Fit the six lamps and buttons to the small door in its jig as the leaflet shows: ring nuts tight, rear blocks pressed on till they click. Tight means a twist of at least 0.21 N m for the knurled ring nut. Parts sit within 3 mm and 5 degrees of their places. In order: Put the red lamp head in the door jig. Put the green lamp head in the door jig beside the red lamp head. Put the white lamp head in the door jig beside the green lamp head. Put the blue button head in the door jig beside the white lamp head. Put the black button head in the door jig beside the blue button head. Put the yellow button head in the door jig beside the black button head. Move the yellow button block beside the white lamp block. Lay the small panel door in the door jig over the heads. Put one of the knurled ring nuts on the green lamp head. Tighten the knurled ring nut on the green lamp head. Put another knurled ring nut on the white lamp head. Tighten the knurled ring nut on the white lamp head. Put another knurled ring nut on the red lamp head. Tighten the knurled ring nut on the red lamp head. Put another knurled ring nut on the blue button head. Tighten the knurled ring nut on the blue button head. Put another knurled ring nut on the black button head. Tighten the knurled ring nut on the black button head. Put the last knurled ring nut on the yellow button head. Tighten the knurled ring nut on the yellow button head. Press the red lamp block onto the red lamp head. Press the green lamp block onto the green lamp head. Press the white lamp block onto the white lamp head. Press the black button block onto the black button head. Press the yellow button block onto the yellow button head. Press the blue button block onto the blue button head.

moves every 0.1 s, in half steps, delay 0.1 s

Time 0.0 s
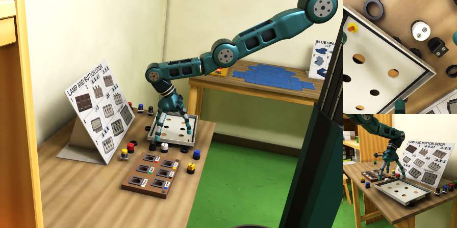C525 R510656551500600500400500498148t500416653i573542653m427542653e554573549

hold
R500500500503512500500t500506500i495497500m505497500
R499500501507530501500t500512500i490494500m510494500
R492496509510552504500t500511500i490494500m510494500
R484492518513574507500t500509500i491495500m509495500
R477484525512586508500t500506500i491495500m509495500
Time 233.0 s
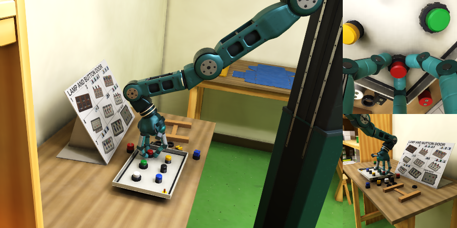C525 R494663516500600501405500530021t500480652i515509651m484509651e537576518

R503500500499606501500
R501500501499606501500
R503500500499606501500
R501500499499606501500
R501500499499608501500
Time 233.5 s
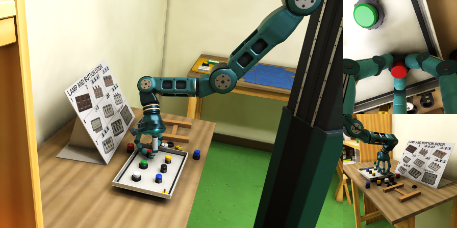C525 R494663516500600501474499597020t500481651i515509651m484509651e553589523

R501500499501608501500
R501502499501606501500
R501502499500606503500
R501500499501604501500
R500500500501600501500
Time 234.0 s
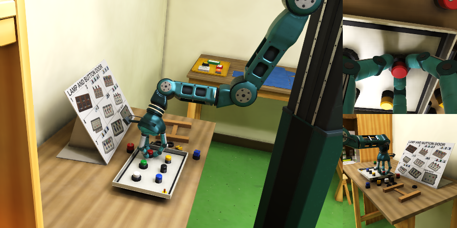C525 R495663516501600500568500573019t500481651i515509651m485509651e571598520

R499500499503594503500
R499500499503566503500
R499500499503528503500
hold
hold
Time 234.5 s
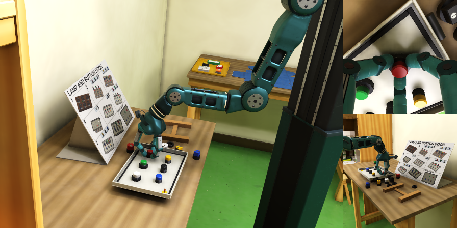C525 R495663516500600499599500514019t500481651i516509651m485508651e578600517

R497498500i486492493m512493494
R499496501500498500500t500504498i494496497m506497497
Rt500499500i501500500m499500500
R500496500501498501500t500499500i501501500m499501500
Rt500499500i501501500m499501500
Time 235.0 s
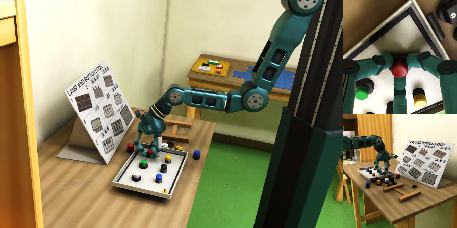C525 R495663516500600500599500515022t500480652i517510652m484509652e578600517

R500498500500492500500t500499499i501501499m499501499
R500500500500460500500t500497499i502501499m498501499
R500500500501424499500t500495500i504502499m495503500
R500500503501404499500t500494501i504503500m494503501
R499500501499394499500i504502500
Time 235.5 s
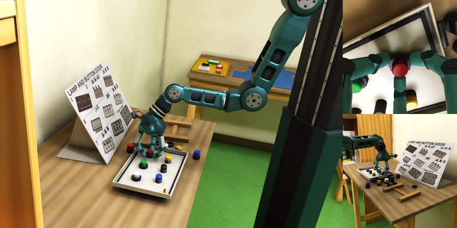C525 R495663516500600501590500544032t500475651i521512652m480512651e576600518

R499500501499388499500t500499501i502501501m498501501
R499500501500386500500t500501500
R500500500499388499500i499500500
R500500500500388497500
R499500501501388499500
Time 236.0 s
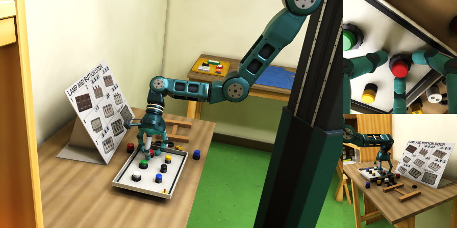C525 R494663516499600501508499600039t500472652i524514653m476514653e561594522

R499500501501386499500
R500500500500386497500
R500500500500388497500
R501500499501388499500
R501500499503386500500
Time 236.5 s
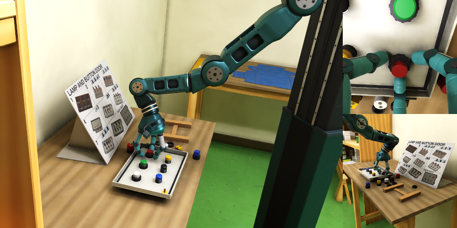C525 R494663516499600500417500556038t500473652i524514652m476514653e541580521

R500500500503388500500
R500500500501388499500
R499500499503386500500
R500500500503386500500
R501500499503388500500
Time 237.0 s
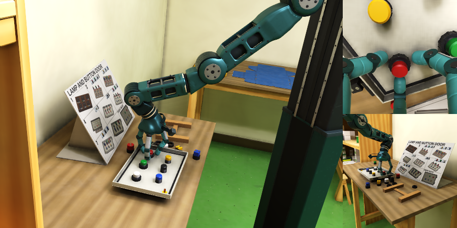C525 R494663516500600499411499455038t500473652i524514652m476514653e539578512

R500500500501388501500
R500502500501386501500
R503502500501386501500
R500500500501388501500
R500500500500388500500
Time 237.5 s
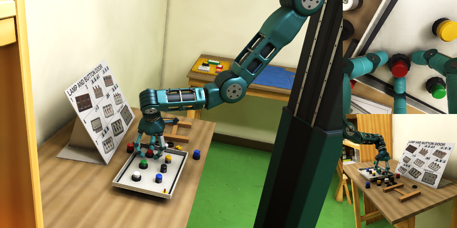C525 R494663516501600500496500400038t500473652i524514652m476514653e557592509

R500502500500386500500
R501502501499386501500
R503502500499392501500
R500500500499400501500
R500500500497416503500
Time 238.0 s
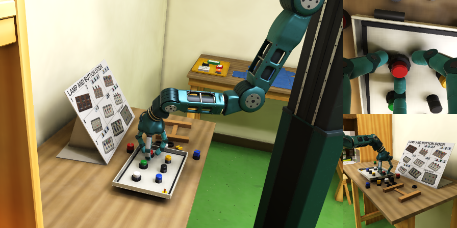C525 R495663516501600501585499447038t500473652i524514652m476514653e574599513

R497500500497454503500
R500500500499486501500
R500500500
hold
Rt500503500i497498500m504498500
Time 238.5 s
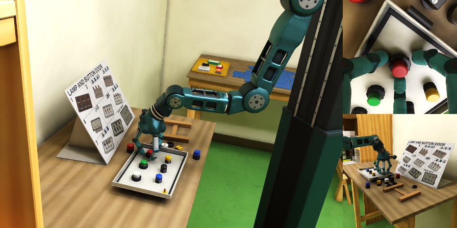C525 R494663516500600500599500484038t500473652i524514652m476514653e578600515

Rt500509500i492496500m509495500
R500502500500502500500t500504499i495497499m506496498
Rt500501500i499500500m501499499
Rt500507497i491495496m510494495
Rt500516494i481489490m520489490
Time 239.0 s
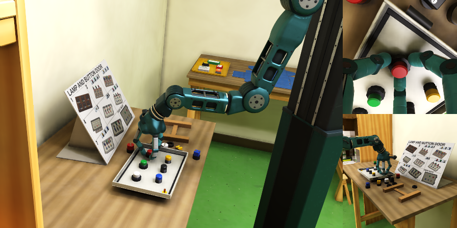C525 R494663516500600500598500483028t500477652i519511652m481511652e578600515

R500500500500502500500
R500500500t500517492i478488488m522487488
R500502500500502500500t500519490i476486485m524486484
Rt500520489i475485484m526485483
R500504500500512500500t500522488i473485482m528484481
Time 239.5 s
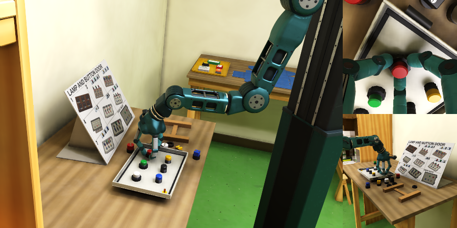C525 R494663516500600500598500481020t500481651i516509651m485509651e578600515

R501502499500546500500t500522488i473485482m528484481
R501502499500578500500t500522487i472484480m529484479
R500502500500592500500t500523487
R500502500501596499500t500525485i469482476m531482475
R500502500501598499500t500526485m532482475
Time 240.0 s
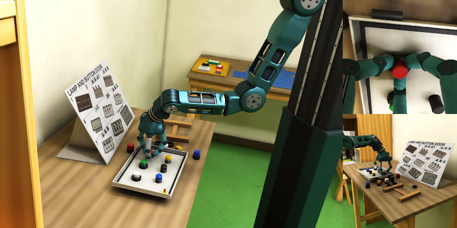C525 R494663516500600500572500430018t500482651i515509650m486508651e574599513

R500502500500598500500
R500502500500598500500
R500504500499596499500
R500504500499596499500
R500504500499598499500t500525485
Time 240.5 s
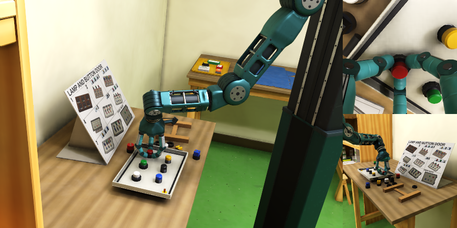C525 R494663516499600501490500401018t500482650i515509650m486508651e558592509

R500504500499598499500t500523487i472484480m529484479
R500504500500598500500t500524486i471483478m530483477
R500504500499598501500t500525485i469482476m532482475
R500504500497598500500
R500504500497598500500t500502499i495497498m506497498
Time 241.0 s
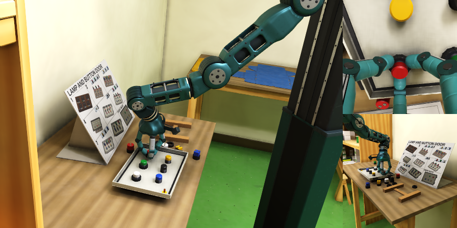C525 R494663516500600501415500447018t500482650i515509650m486508651e541580510

R500504500499598501500t500513494i481489490m519489489
R500506500499598501500t500523487i470483478m531482477
R500508500499598501500t500526484i467481474m533481473
R501506501499598501500t500526485
R500506500499598501500i468482475m533481474
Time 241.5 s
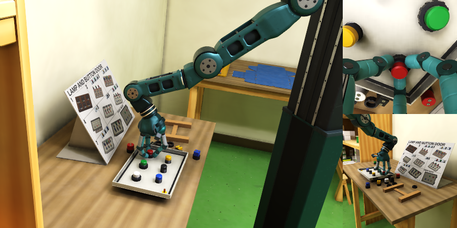C525 R494663516500600501406500534018t500482650i515508650m485508651e535575518

R500506500499598501500
R500506500499598501500
R501506499500590503500
R501508499500582503500
R500508500500578503500
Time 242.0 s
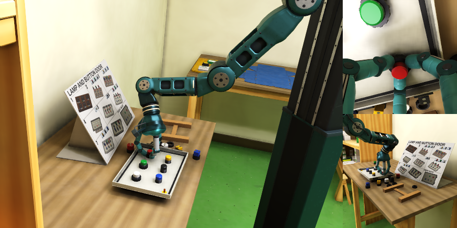C525 R494664516500600501463500593017t500483650i515509650m485508651e549587523

R500508500501576501500
R500508500501576501500
R500508500500578503500
R500508500500578503500
R500510500501578501500
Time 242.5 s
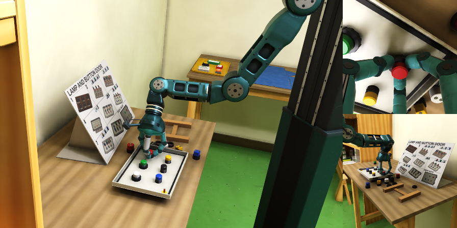C525 R494664516501600500531500595017t500483650i515509650m486508651e562594522

R500510500501578501500
R500510500503580503500
R500510500503580503500
R500510500501580501500
R500510500501580501500
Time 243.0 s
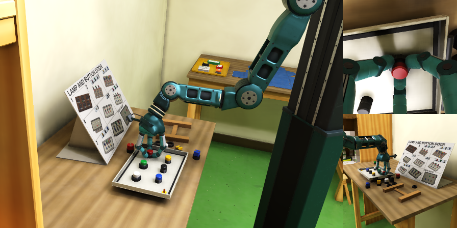C525 R495664516501600500584500554018t500482650i515509650m486508650e573599519

R500512500501574501500
R500512500501548501500
hold
hold
Rt500524486i470482477m530483477
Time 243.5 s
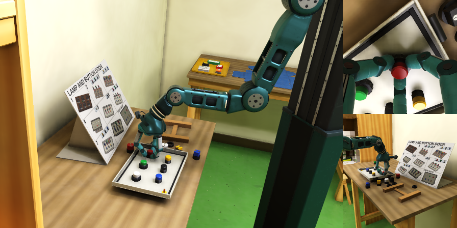C525 R495664516499600499599501517017t500483650i515509650m486508650e578600517

Rt500510495i485492492m514492492
Rt500497501i502501501m497502501
R500510500t500493502i505503502m494504502
R500508500t500489502i509505502m490506502
R500504500t500486501i512507501m487507501
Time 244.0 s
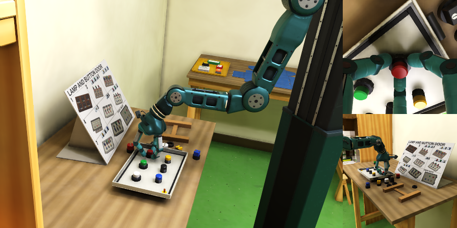C525 R495663516499600499599501515028t500477651i519511651m481511651e578600517

R497496500t500489501i511506501m489507501
R497484500
R497472503
R499464518501504501500i501500500m499500500
R499462537501508501500t500501500
